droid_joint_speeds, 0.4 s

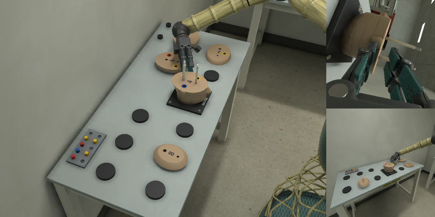R joints 96 48 56 76 5 -86 -28, 754 -236 910, -40 91 -14, -6 13 99, 26. Torso joints 598. Base. Camera 483 945 1932, 21 -65 -73, -95 -31 0

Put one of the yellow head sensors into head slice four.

[-0.03, -0.20, -0.01, -0.35, 0.21, -0.02, 0.37, 0.77, 0.000, 0.000, 0.000, 0.000]
